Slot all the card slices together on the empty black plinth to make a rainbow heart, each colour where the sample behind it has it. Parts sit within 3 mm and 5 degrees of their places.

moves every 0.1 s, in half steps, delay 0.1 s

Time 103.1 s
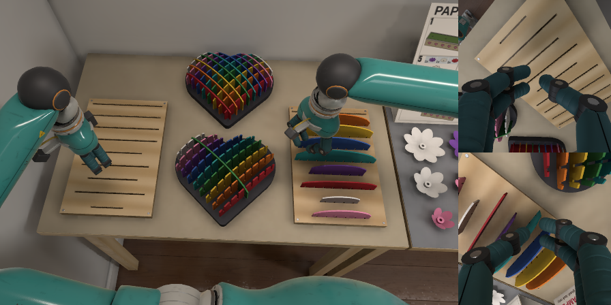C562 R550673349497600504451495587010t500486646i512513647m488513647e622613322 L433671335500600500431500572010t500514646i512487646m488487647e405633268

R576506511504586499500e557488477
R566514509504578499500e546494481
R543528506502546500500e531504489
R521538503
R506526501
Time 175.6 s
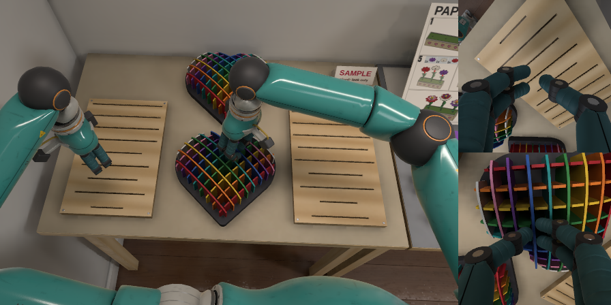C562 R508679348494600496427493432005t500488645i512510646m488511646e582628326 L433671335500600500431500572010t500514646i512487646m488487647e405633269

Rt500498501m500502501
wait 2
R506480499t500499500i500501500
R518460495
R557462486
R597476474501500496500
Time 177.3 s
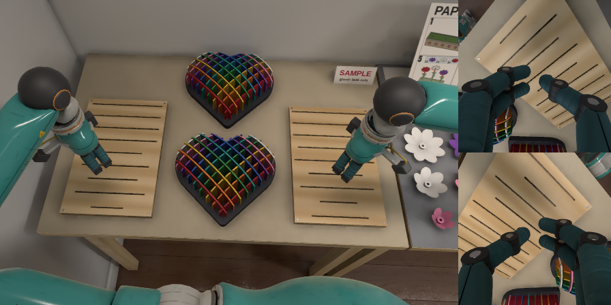C562 R567669332499600500427500432009t500486645i512513646m488512646e641622318 L433671334500600500431500572010t500514646i512487646m488487647e405633268

R500500500
hold
hold
hold
R500500500
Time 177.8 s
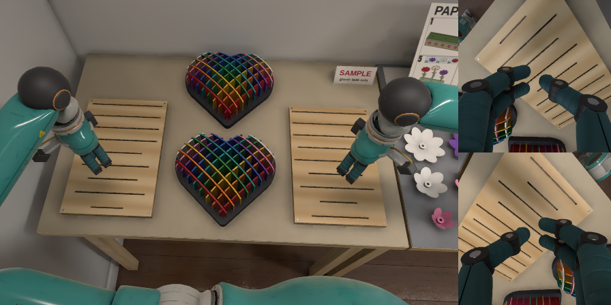C562 R568668331500600500427500432009t500486645i512513646m488512646e641622318 L433671335500600500431500572010t500514646i512487646m488487647e405633268

hold
hold
hold
hold
hold
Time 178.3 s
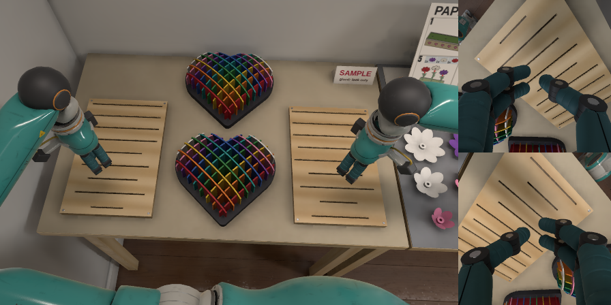C562 R568668331500600500427500432009t500486645i512513646m488512646e641622318 L433671335500600500431500572010t500514646i512487646m488487647e405633268

done
